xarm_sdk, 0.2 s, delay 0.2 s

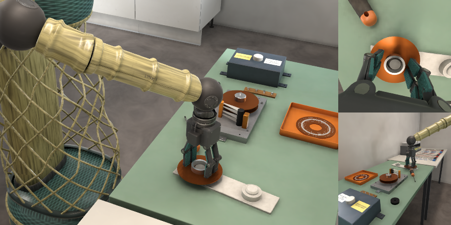R 779 -373 864, 0 0 -100, 96 -29 0, 64. Camera 1088 -1362 1701, -32 78 -54, 92 40 3
arm.set_servo_cartesian([779.2, -373.2, 864.4, -179.9, -0.1, 72.9])
arm.set_gripper_position(486)

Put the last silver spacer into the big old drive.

arm.set_servo_cartesian([779.0, -373.0, 863.7, -179.9, -0.1, 72.9])
arm.set_gripper_position(289)
